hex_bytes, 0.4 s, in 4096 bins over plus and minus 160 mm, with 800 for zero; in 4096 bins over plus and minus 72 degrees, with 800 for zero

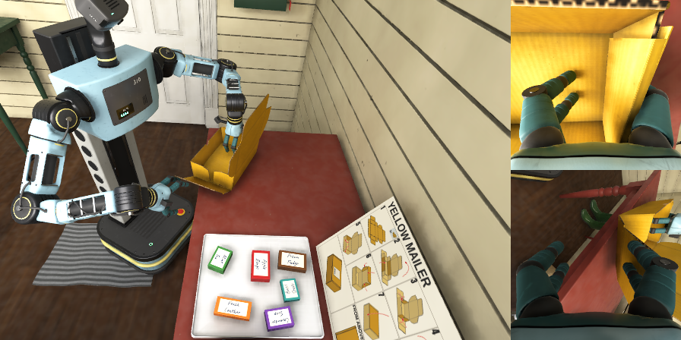R -214 763 639, 37 67 64, 33 -74 59, 87, tips 18 -51 131, 19 51 131, -19 51 132, -19 -51 131. L -29 795 965, 2 100 5, 38 -5 92, 54, tips 19 36 131, 19 -35 131, -19 -35 131, -19 36 131. Base. Camera 1594, 5 69 72, 100 -8 0

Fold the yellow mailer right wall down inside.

787B1A86984B8627A684C80088A80780071C81080074E7FD8008B87FD8008008008008008007B38008008008007F47FB8007F2805800800800800800800
